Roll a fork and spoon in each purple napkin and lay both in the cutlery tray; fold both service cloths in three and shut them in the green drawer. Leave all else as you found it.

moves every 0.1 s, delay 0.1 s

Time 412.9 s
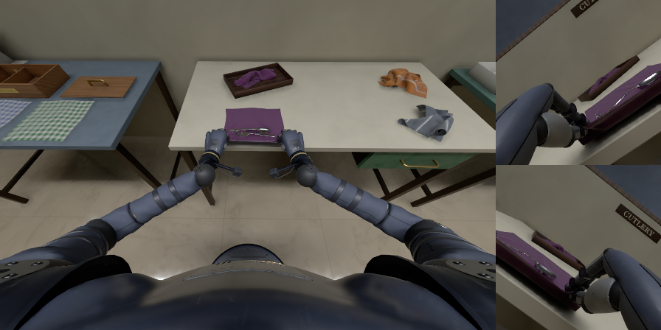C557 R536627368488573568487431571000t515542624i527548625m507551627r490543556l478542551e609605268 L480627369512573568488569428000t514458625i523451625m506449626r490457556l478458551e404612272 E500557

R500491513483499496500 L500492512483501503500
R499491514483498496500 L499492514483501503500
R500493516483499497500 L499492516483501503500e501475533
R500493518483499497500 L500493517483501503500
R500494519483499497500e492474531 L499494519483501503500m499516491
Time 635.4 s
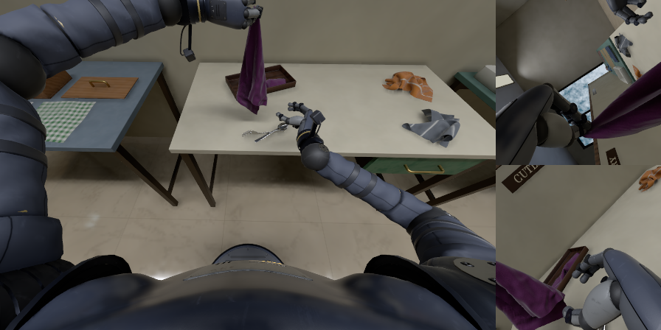C557 R535593370436521574576500566045t515517624i523577626m506577625r490540566l479539560e611600274 L506535398566510575425500566000t513456624i525454624m507448627r490457556l478458551e412528314 E500557

R503499500500494500500e507498493 L498499495500511500500
R503499500500494500500 L498499495500511500500
R502500501500494500500 L498499495500511499500
R502500501500494500500 L497499496500511499500
R501500501500494500500 L498499496500512500500
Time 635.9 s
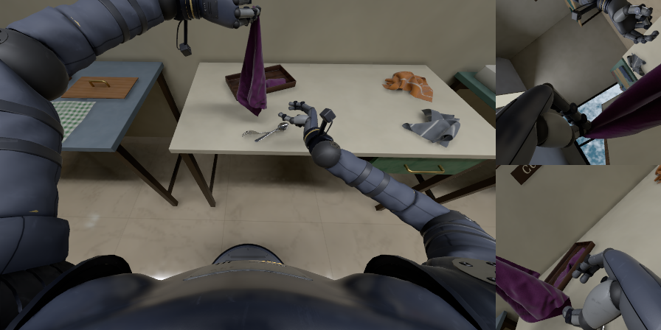C557 R537593370428521566567500574045t515517624i523577626m506577625r490540566l479539560e615597271 L506535395580510559441501580000t513456624i525454624m507448626r490457556l478458551e418530317 E500557

R502499500500494500500 L498498496500512500500
R501500500500493500500 L499498496500511500500
R501500501500494500500 L499499496500510500500
R501500500500497500500 L499500497500506500500
hold
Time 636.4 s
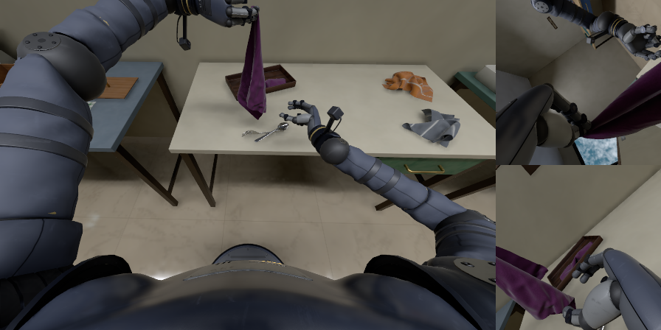C557 R537593370421521558559500581045t515517624i523577626m506577625r490540566l479539560e619592270 L505534392590510542458500591000t513456624i525454624m507448626r490457556l478458551e430533321 E500557

hold
hold
hold
hold
hold
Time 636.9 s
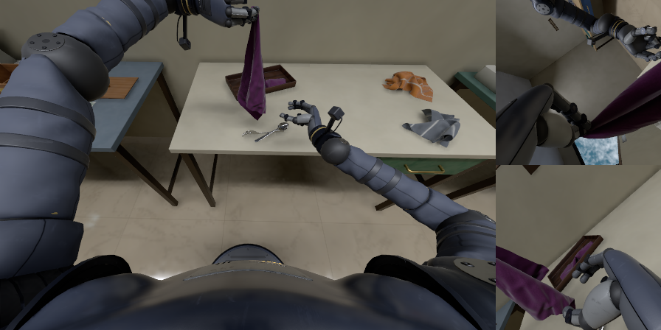C557 R537593370421521557559500581045t515517624i523577626m506577625r490540566l479539560e620592270 L505534392591510541459500591000t513456624i525454624m507448626r490457556l478458551e431533321 E500557

hold
hold
hold
hold
hold
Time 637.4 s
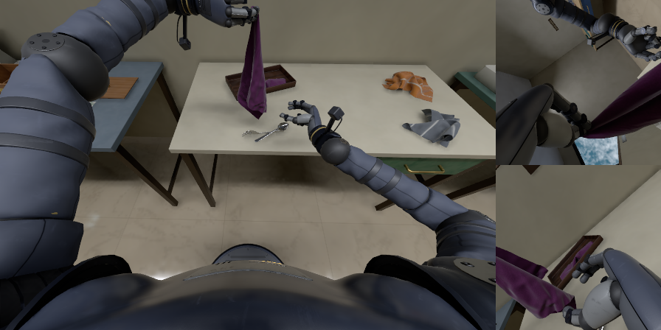C557 R537593370421521557559500581045t515517624i523577626m506577625r490540566l479539560e620592270 L505534392591510541459500591000t513456624i525454624m507448626r490457556l478458551e431533321 E500557

hold
hold
hold
hold
hold
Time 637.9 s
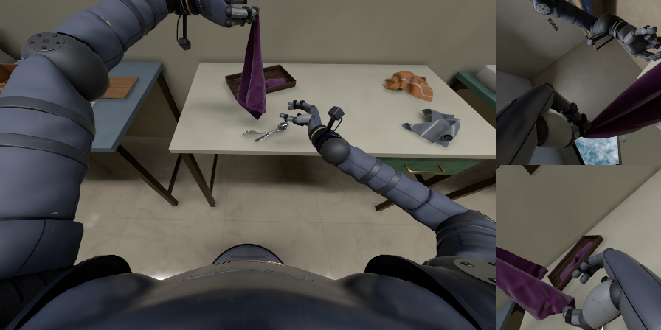C557 R537593370421521557559500581045t515517624i523577626m506577625r490540566l479539560e620592270 L505534392591510541459500591000t513456624i525454624m507448626r490457556l478458551e431533321 E500557

hold
hold
hold
hold
hold
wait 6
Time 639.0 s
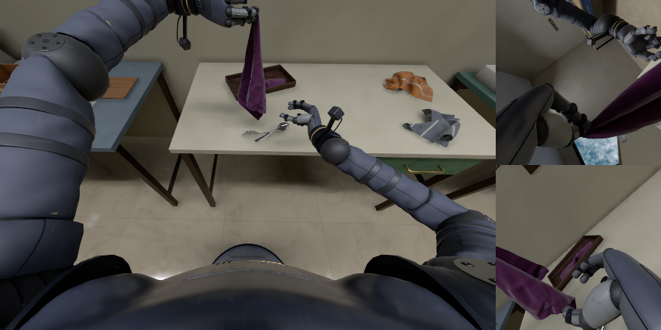C557 R537593370421521557559500581045t515517624i523577626m506577625r490540566l479539560e620592270 L505534392591510541459500591000t513456624i525454624m507448627r490457556l478458551e431533321 E500557

hold
hold
hold
hold
hold
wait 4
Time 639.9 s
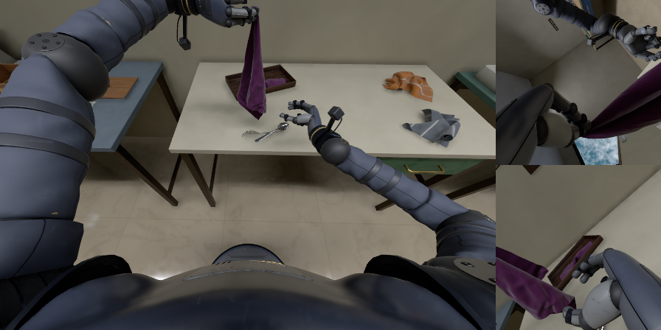C557 R537593370421521557559500581045t515517624i523577626m506577625r490540566l479539560e620592270 L505534392591510541459500591000t513456624i525454624m507448627r490457556l478458551e431533321 E500557

hold
hold
hold
hold
hold
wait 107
